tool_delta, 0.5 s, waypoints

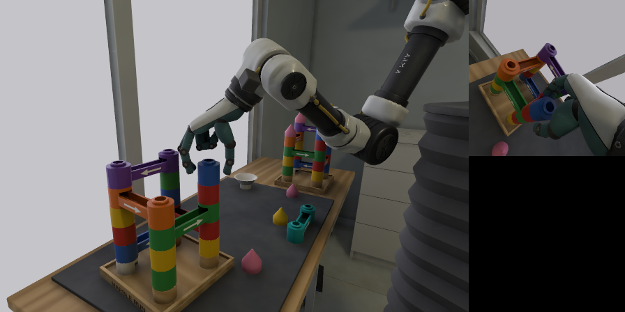R -47 167 513, 1 100 3, -99 1 16, 57, tips 15 10 125, 24 83 125, 6 83 125, -10 41 64, -22 39 58. Base. Camera 410, 1 27 96, 100 -2 0

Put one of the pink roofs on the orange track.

R495499471500500503499t500501500i500500500m500501500r500499502l500500501 B500500500
